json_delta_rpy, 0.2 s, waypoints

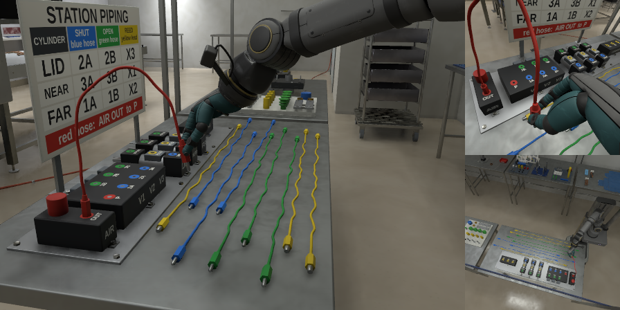R 494 -255 159, 38 43 -82, 56 -81 -16, 2, tips 13 28 104, 13 48 106, 6 38 53. Base. Camera 295 355 357, 18 -93 -31, -98 -20 0

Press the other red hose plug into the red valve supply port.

{"arm": {"position": {"x": 67.5, "y": -11.9, "z": 1.8}, "rotation": {"roll": -0.4, "pitch": -9.6, "yaw": -0.5}, "grip": 0.00, "thumb": {"thumb_x": 3.6, "thumb_y": 22.6, "thumb_z": -9.2}, "index": {"index_x": 4.0, "index_y": -22.4, "index_z": -10.7}, "middle": {"middle_x": 0.0, "middle_y": 0.1, "middle_z": 0.0}}, "base": {"forward": 0.1, "left": 0.0, "turn_left": 0.0}}
